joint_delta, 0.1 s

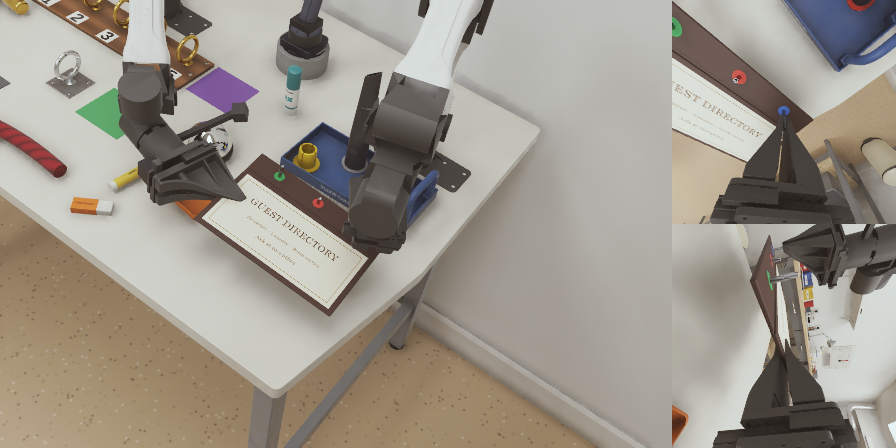R joints 41 45 95 -39 54 84, 418 193 103, 21 97 -15, 3 14 99, 4. L joints -17 15 90 78 84 17, 341 355 115, -2 -11 -99, -56 83 -8, 4. Camera 974 633 884, -59 -29 -75, -58 81 13

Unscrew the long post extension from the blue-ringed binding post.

R500500500500499501496 L470483523500501724496
